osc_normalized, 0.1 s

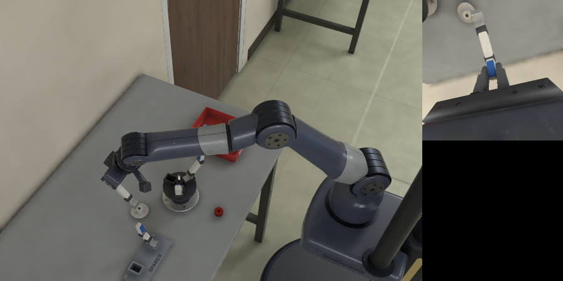R 692 331 226, 48 0 -88, 0 100 0, 17. Camera 91 885 1315, 29 -57 -77, -89 -46 0

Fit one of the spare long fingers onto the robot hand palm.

[-0.020, -0.139, -0.009, 0.006, -0.008, 0.002, 1.00]
